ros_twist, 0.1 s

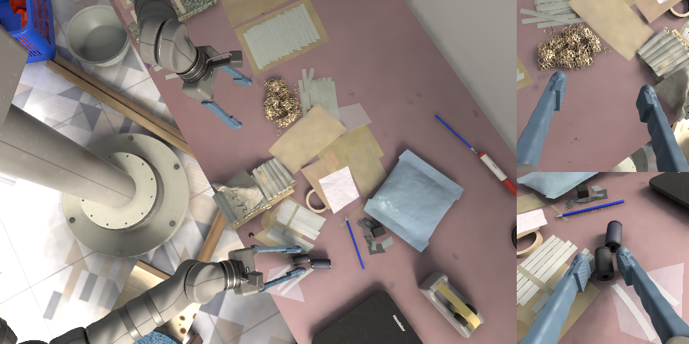R 704 -123 764, 83 35 -44, 39 -92 0, 34. L 497 195 883, 50 0 -87, 0 -100 0, 90. Camera 615 -126 1750, -4 19 -98, 98 21 0

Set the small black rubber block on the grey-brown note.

right_twist: {linear: {x: 0.000, y: 0.000, z: 0.000}, angular: {x: 0.00, y: 0.00, z: 0.00}}
right_gripper: {position: 0.018}
left_twist: {linear: {x: 0.000, y: 0.000, z: 0.000}, angular: {x: 0.00, y: 0.00, z: 0.00}}
left_gripper: {position: 0.090}
